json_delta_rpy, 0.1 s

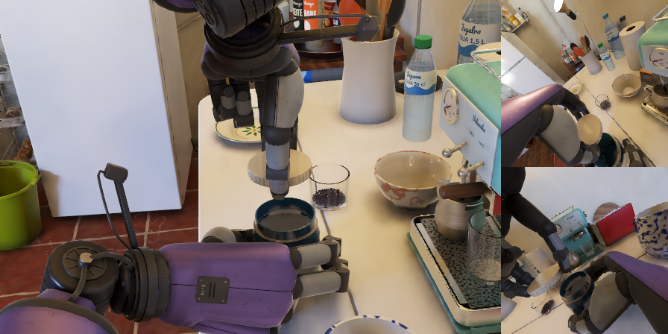R 811 192 872, 45 78 -43, 87 -50 0, 98, tips 25 18 218, 41 140 219, 11 143 219, -18 75 98, -39 73 89. L 806 238 995, 1 0 -100, -13 -99 -1, 86, tips 27 -25 218, 42 -137 220, 11 -137 219, -18 -75 98, -39 -73 89. Camera 728 -545 1439, 4 87 -50, 99 -9 -7

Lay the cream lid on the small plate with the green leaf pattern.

{"right": {"grip": 0.79, "thumb": {"thumb_x": 0.0, "thumb_y": -3.3, "thumb_z": 0.0}, "index": {"index_x": 0.0, "index_y": 4.7, "index_z": 0.1}, "middle": {"middle_x": 0.0, "middle_y": 4.2, "middle_z": 0.0}, "ring": {"ring_x": 0.1, "ring_y": -1.0, "ring_z": 2.7}, "little": {"little_x": 0.9, "little_y": -2.1, "little_z": 3.1}}, "left": {"position": {"x": -0.7, "y": 22.3, "z": -3.1}, "rotation": {"roll": 0.0, "pitch": -0.2, "yaw": -3.5}, "grip": 0.42}}
